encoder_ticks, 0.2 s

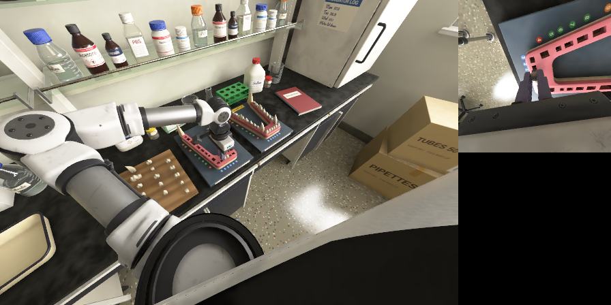R joints -44 107 96 126 80 75 -7, 612 -125 99, 0 0 -100, 95 30 0, 12. Torso joints 628. Base. Camera 240 -25 612, 57 -21 -79, -34 -94 0
1551,3264,3146,3477,2956,2901,1969,12,628,0,0,2048

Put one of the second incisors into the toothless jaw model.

1557,3253,3168,3478,2979,2889,1962,9,628,0,0,2048
